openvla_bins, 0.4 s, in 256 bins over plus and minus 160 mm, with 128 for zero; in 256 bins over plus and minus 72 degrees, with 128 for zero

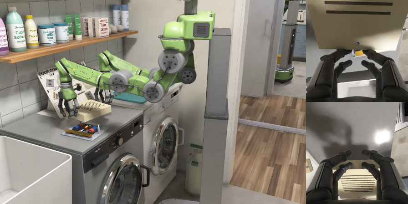R -287 1 1843, -8 97 23, 79 21 -58, 24, tips 18 -20 147, 18 20 146, -18 20 147, -18 -20 146. L -436 63 1658, 1 94 35, 79 21 -57, 24, tips 19 20 147, 18 -20 147, -18 -20 146, -18 20 146. Base. Camera 1573, 0 -94 -34

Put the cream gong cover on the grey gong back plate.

128 128 128 128 128 128 48 128 128 128 128 128 128 128 128 128 128 128 128 128 128 128 128 128 128 48 128 128 128 128 128 128 128 128 128 128 128 128 128 130 129
